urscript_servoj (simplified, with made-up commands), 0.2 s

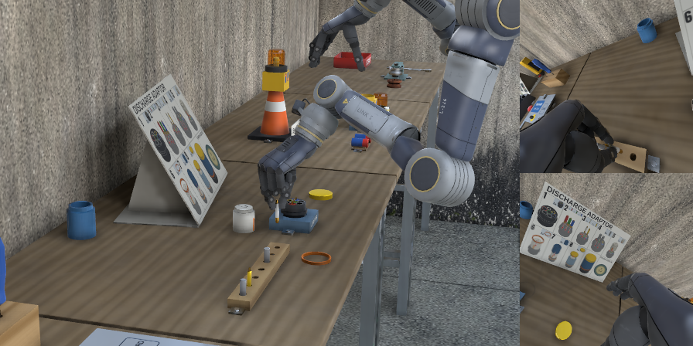R joints 43 66 -66 112 43 -98 49, 494 -162 1191, 0 0 -100, 100 0 0, 96, tips 15 -12 123, 21 106 124, 4 106 125, -13 107 122, -28 104 102. L joints 46 20 -71 98 -18 -95 73, 467 225 971, 1 1 -100, -64 -77 -1, 0, tips 15 -37 124, 16 -54 126, 7 -43 68, -10 -40 61, -21 -40 55. Torso joints 751. Base. Camera -190 1706 1494, 41 -87 -27, -90 -43 1
right: servoj([0.7541, 1.1600, -1.1438, 1.9584, 0.7533, -1.7096, 0.8559])
right: rq_move(0)
right: set_thumb([0.015, -0.012, 0.123])
right: set_index([0.021, 0.106, 0.124])
right: set_middle([0.004, 0.106, 0.125])
right: set_ring([-0.013, 0.107, 0.122])
right: set_little([-0.028, 0.104, 0.102])
left: servoj([0.8028, 0.3443, -1.2456, 1.7191, -0.3076, -1.6529, 1.2724])
left: rq_move(255)
left: set_thumb([0.015, -0.037, 0.124])
left: set_index([0.016, -0.054, 0.126])
left: set_middle([0.007, -0.043, 0.068])
left: set_ring([-0.010, -0.040, 0.061])
left: set_little([-0.021, -0.040, 0.055])
set_torso([0.751])
set_base([0.000, 0.000, 0.0000])

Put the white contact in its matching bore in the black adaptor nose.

right: servoj([0.7551, 1.1590, -1.1447, 1.9597, 0.7527, -1.7095, 0.8561])
left: servoj([0.5517, 0.4408, -1.1790, 1.6266, -0.2468, -1.7307, 1.4286])
left: set_thumb([0.016, -0.045, 0.122])
left: set_index([0.018, -0.045, 0.122])
left: set_middle([0.007, -0.043, 0.065])
left: set_ring([-0.010, -0.040, 0.059])
left: set_little([-0.021, -0.040, 0.053])
